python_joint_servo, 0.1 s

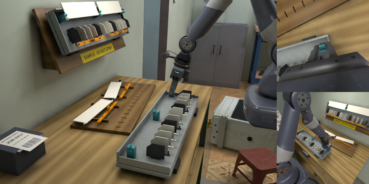R joints 1 39 108 0 18 -1, 479 -5 71, 25 0 -97, 0 -100 0, 32. Torso joints 530. Base. Camera 265 1096 467, 30 -89 -34, -94 -33 2
arm.servo_j([0.014, 0.684, 1.889, 0.003, 0.315, -0.012])
arm.gripper.move(0.032)
torso.move(0.530)
base.move(0.000, 0.000, 0.000)

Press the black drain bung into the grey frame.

arm.servo_j([0.014, 0.637, 1.882, 0.003, 0.369, -0.012])
